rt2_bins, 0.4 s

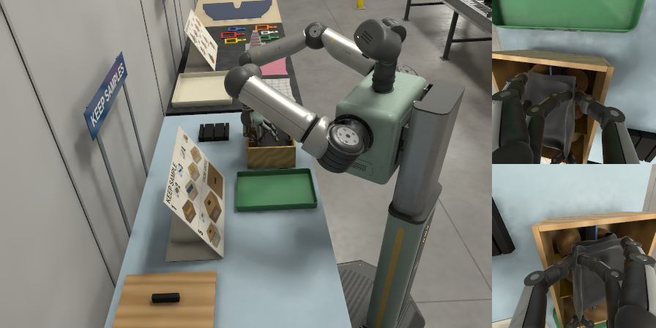R 635 -152 115, -13 -9 -99, -81 -57 16, 0, tips 0 -6 142, 23 78 145, 0 11 144, -23 89 140. L 534 -6 114, -13 -10 -99, 81 57 -17, 0, tips 0 9 143, 23 -77 145, 0 -9 145, -23 -77 145. Base. Camera -295 1126 1052, 50 -62 -60, -81 -59 -5

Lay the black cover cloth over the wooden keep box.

0 130 131 124 127 130 128 255 128 128 128 128 128 128 128 128 128 128 128 128 130 130 124 127 129 128 255 128 128 128 128 128 128 128 128 128 128 128 128 128 128 128
